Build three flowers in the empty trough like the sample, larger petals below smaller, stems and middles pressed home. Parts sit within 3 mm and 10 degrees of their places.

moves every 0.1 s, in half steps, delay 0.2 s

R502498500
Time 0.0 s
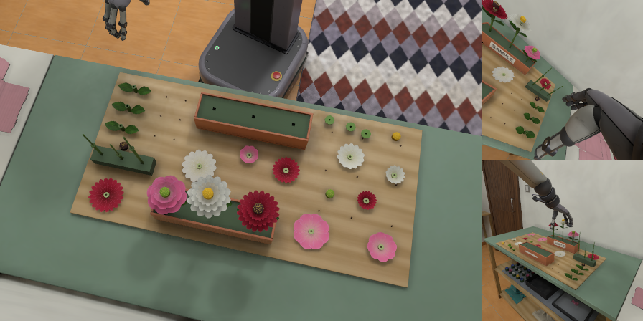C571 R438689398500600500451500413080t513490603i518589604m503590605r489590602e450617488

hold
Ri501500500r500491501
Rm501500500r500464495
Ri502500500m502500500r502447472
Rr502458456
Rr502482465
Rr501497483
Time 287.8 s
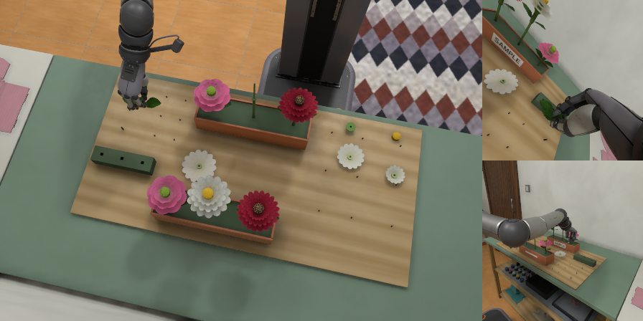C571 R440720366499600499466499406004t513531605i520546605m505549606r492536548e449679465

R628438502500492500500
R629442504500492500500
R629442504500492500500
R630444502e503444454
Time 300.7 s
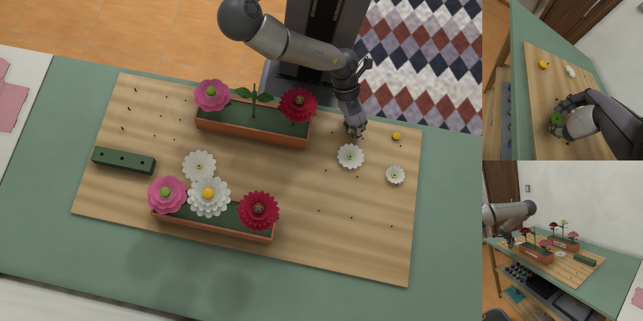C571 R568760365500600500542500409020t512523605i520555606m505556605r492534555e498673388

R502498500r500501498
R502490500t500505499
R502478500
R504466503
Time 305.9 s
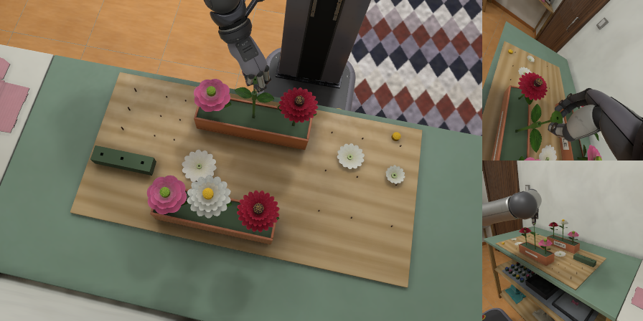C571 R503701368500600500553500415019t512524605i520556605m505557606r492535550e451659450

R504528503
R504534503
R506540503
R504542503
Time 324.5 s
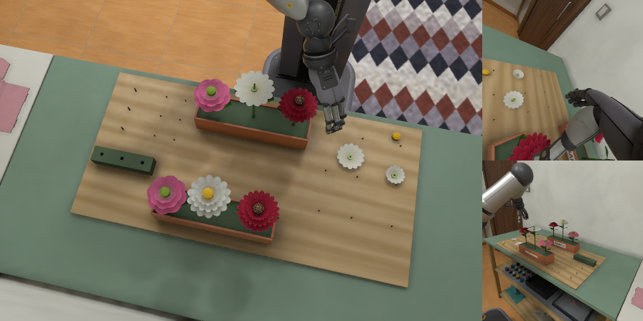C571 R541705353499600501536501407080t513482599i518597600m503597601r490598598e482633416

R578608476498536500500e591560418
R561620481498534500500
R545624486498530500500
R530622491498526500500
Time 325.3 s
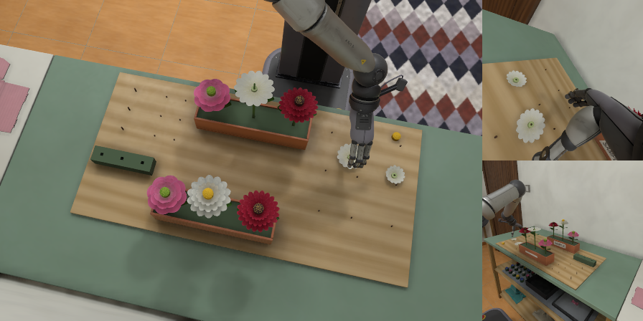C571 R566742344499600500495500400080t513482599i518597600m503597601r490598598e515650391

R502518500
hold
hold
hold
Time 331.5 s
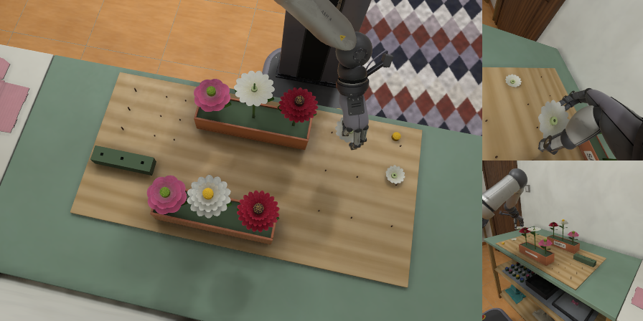C571 R557720346500600499518499402063t512499605i520574605m505575605r491535551e502636401

R396420535502462502500
R389430536500464502500
R385440537500464500500
R383446539500466500500
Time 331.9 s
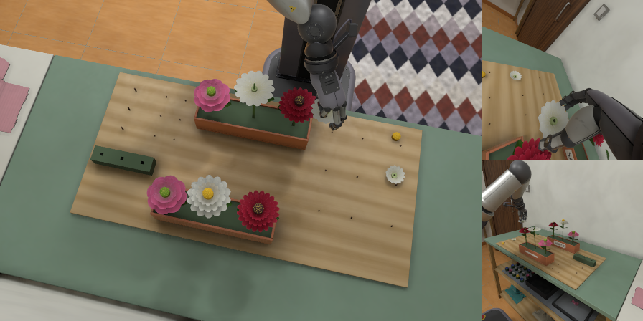C571 R540704351500600499538500408062t512499605i520573605m505574605r491535551e482631417

R381448538502468500500e398590588
R387450538500472502500e420586578
R400456534502478502500e443572564
R417470529502484502500
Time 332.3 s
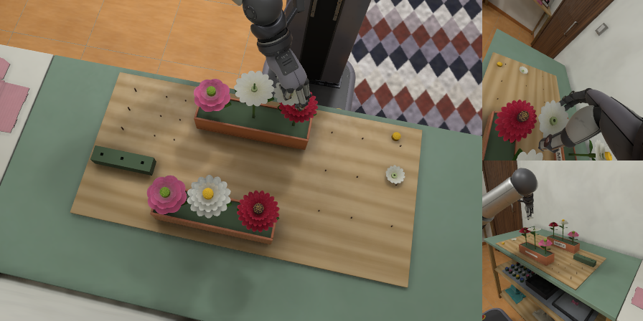C571 R519694357501600499555499417061t512500605i520573605m505574605r491535551e463641434

R436484527502488502500
R455498520500492502500
R478506510
R493510503
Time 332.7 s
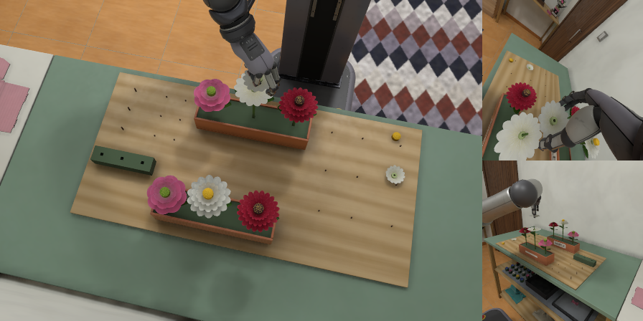C571 R505689361500600499563499422061t512500605i520573605m505574605r491535551e455651444

R502510498
Ri500498500
R504504501t501503500
hold
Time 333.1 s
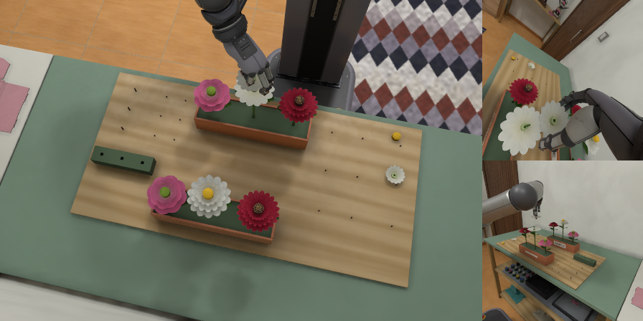C571 R502690362500600499564499423061t512500605i520572605m505574605r491535551e454653446

hold
Rt500503500m500499500
hold
hold
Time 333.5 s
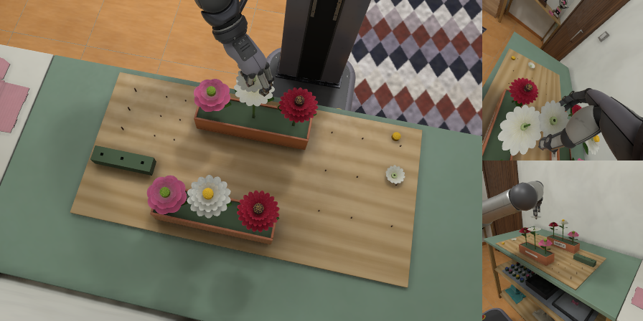C571 R502691362500600499564499423060t513500605i520572605m505574605r491535551e454653446

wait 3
R508512514
R510526524
R510546530t500503500i500497500m500498500
R509558528
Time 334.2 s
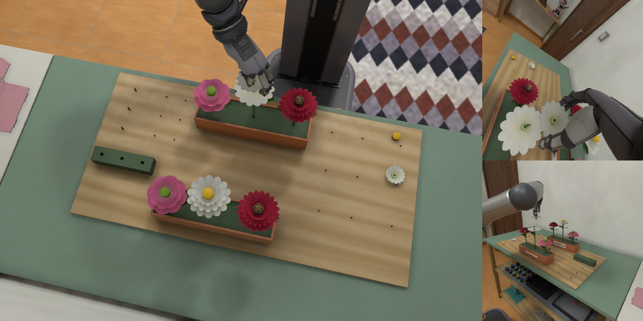C571 R502691362500600499564499423059t512501605i520572605m505574605r491535551e454653446

R507552518
R506538509t500504500i500497500
R505520505
R505510505t500505500
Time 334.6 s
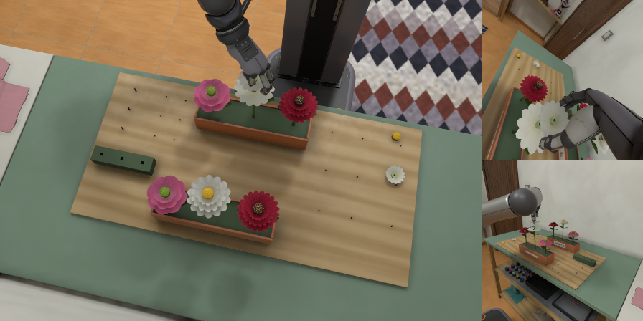C571 R503699367500600499564499423059t512501605i520572605m505573606r491535551e452657449

R504506503
R502504502
R502504498
R504502499
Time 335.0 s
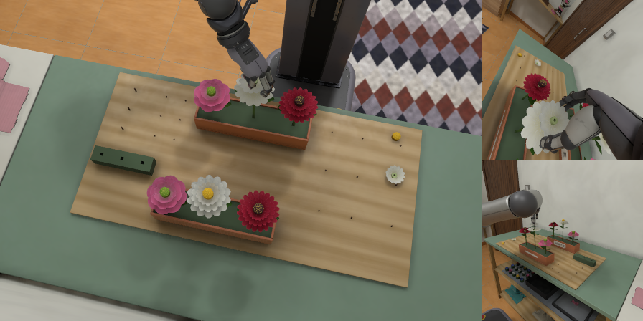C571 R503702367500600499564499423058t512502604i520572605m505573606r491535551e452658449

R508502501
Ri499496500m500498499
R503502505
R502502502
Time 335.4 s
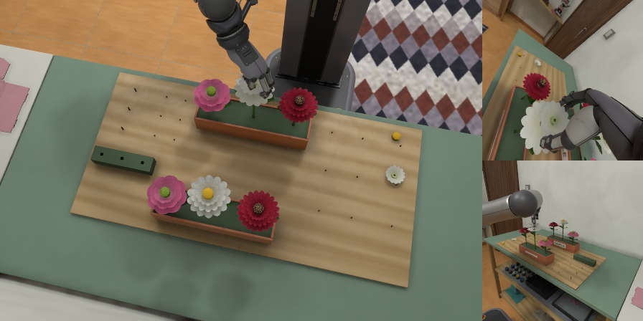C571 R503702367500600499564499423057t512502604i520572605m505573606r491535551e452658449

R502502500
R504504499
R506504501
R505506505
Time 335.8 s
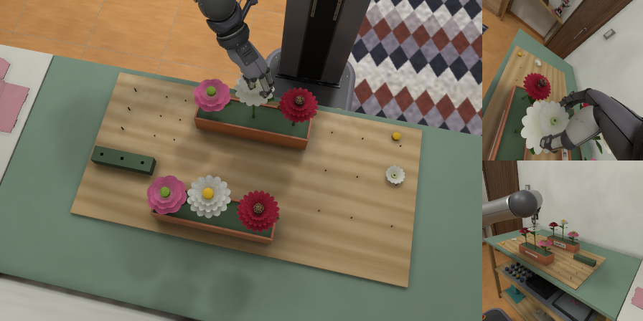C571 R503702367500600499564499423057t512502604i520571605m505572605r491535551e452658449

hold
hold
Rt501505500i500496500m500498500
hold
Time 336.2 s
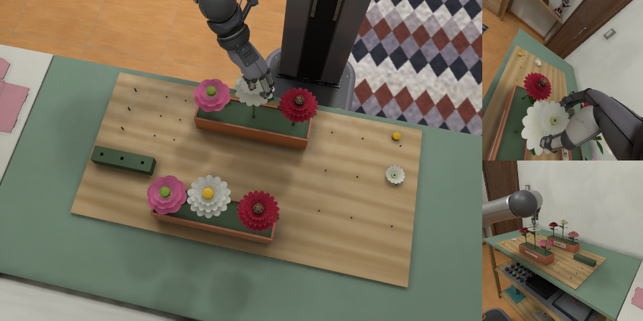C571 R503703367500600499564499423056t512502604i520571605m505572605r491535551e452658449

hold
hold
R504508503
R504516503
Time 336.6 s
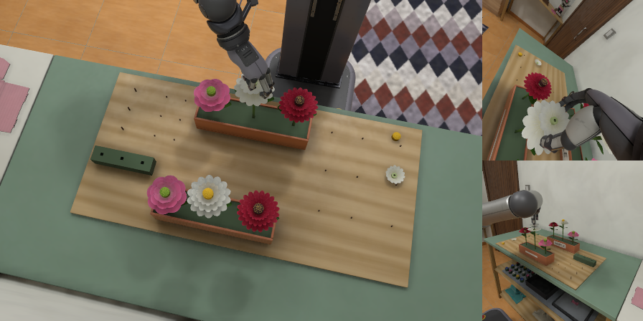C571 R503703367500600499564499423055t513503604i520570605m505571605r491535551e452658449

R504522503
R504522503
R504518503
R504512503
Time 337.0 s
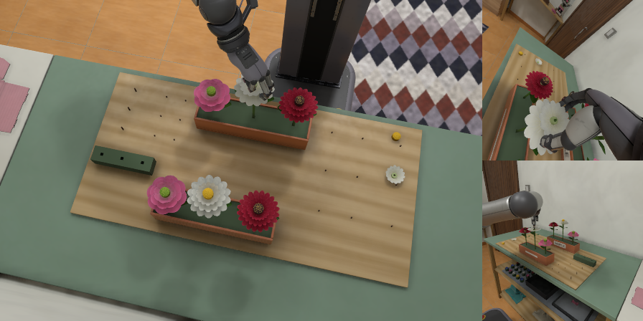C571 R503705367500600499564499423055t513503604i520570605m505571605r491535551e451659449

hold
hold
Rt499504501m500498500
hold
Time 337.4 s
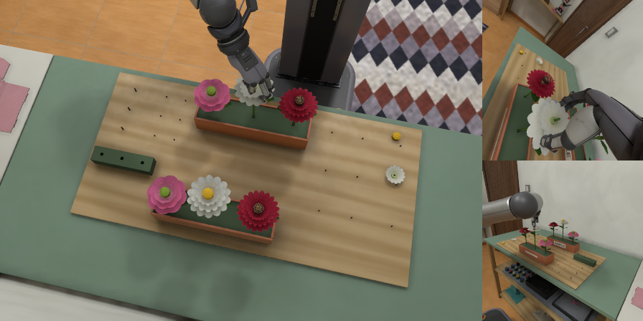C571 R503707367500600499564499423055t513503604i520570605m505571605r491535551e451660449

hold
hold
Rt500502500i500499500m500499500
Rt501500500i500501500m500501500
Rt500498500i500502500m500502500
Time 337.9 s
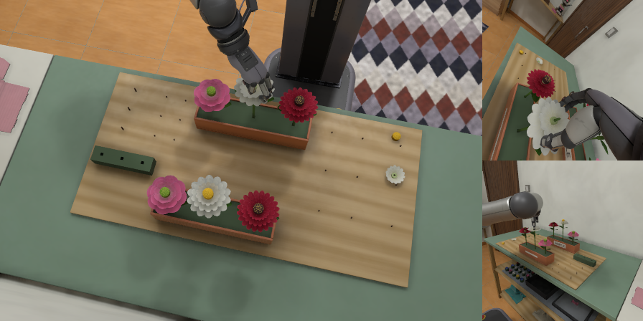C571 R503707367500600499564499423054t512503605i520570605m505571605r491535551e451660449

Rt500497500i500503500m500503500
Rt500496500i500504500m500504500
Rt500492500i500511500m500510500r500500501
Rt500491499i500511500m500513500r500499503
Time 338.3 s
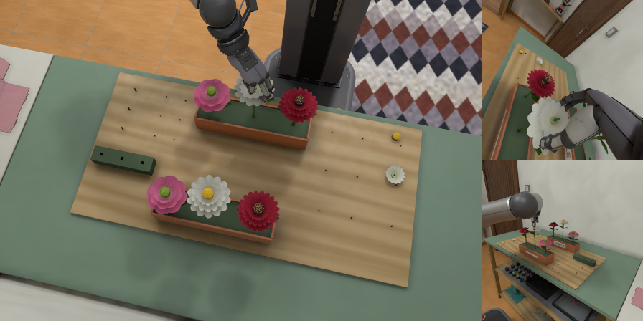C571 R503707367500600499564499423059t512501605i520572605m505573605r491535551e451660449

Rt500495499i500509499r500499503
Ri500505499r500499503
Ri500503500r500500502
R506490503
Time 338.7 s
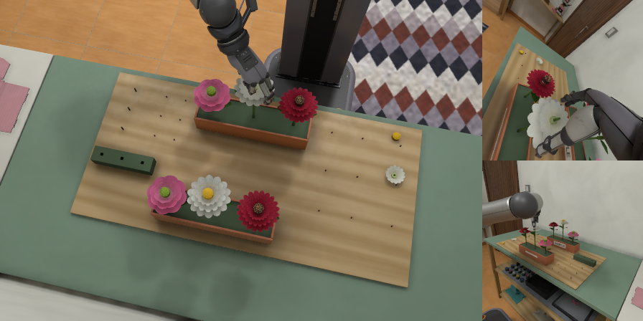C571 R503707367500600499564499423080t512493604i520585605m505586605r491534554e451660449

R506472503
R519456495500498500500
R541450485
R572460473500496500500e523456443
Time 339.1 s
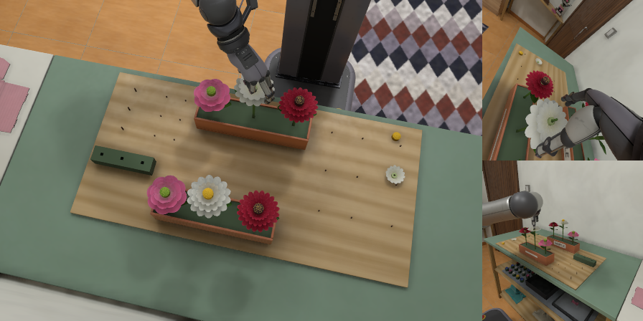C571 R503705367500600499564499423080t512492604i520587605m505587605r491534555e451659449

R601482462500496500500e536448419
R620502456500494500500e547448403
R627512451500492500500e559452395
R629516451500492500500e567462395
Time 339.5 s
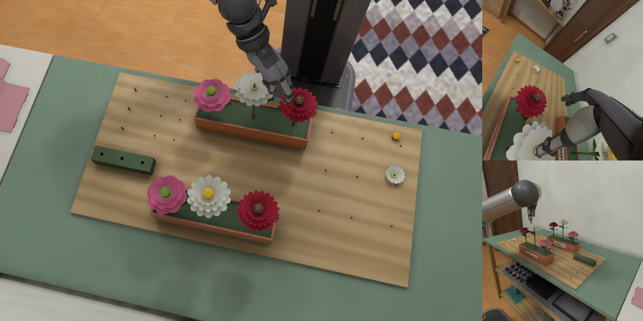C571 R513699363500600499565500424080t512492604i520587605m505587605r491534555e456651441

R629518451500492500500e572474398
R629518451500492498500
R629518451498490498500
R629520451498490498500
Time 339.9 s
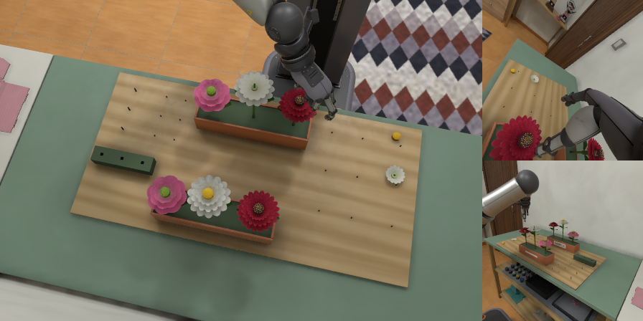C571 R537701353499600500569501428080t512492604i520587605m505587605r491534555e468641423

R627524453498490500500
R625532452500490500500e585532418
R623540454500490500500e584546422
R618552455500490500500e581560426
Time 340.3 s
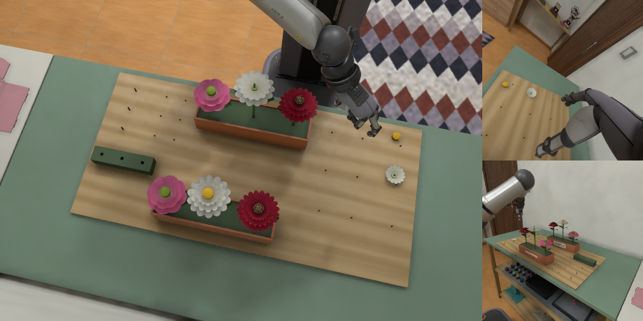C571 R558705345500600500573500432080t512492604i520587605m505587605r491534555e486638408

R612564458498490500500
R603578461498490500500
R592592465498492500500
R579606470498492500500
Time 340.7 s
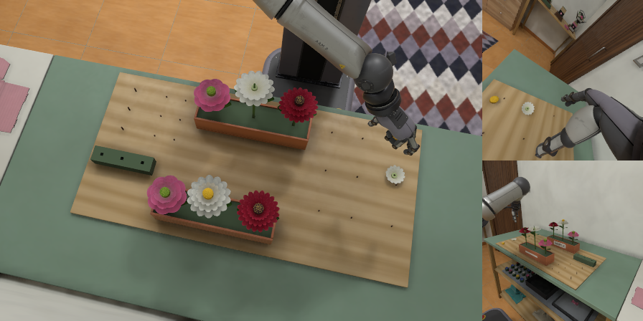C571 R578714337499600501577501437080t512492604i520587605m505587605r491534555e503645395

R564618475498492500500
R546622482498494500500e538606473
R530618490498496500500
R517600495498496500500
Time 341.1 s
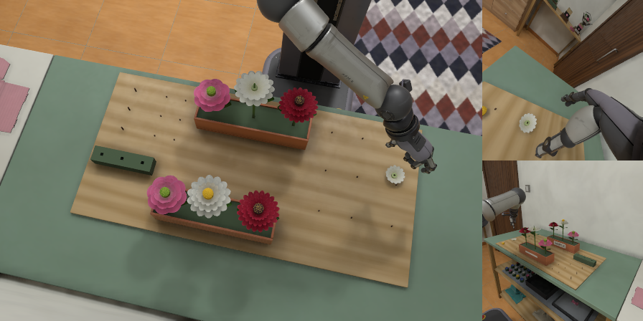C571 R591731332500600501581501441080t512492604i520587605m505587605r491534555e518658388

R510576500
R506548501
R503528505
hold
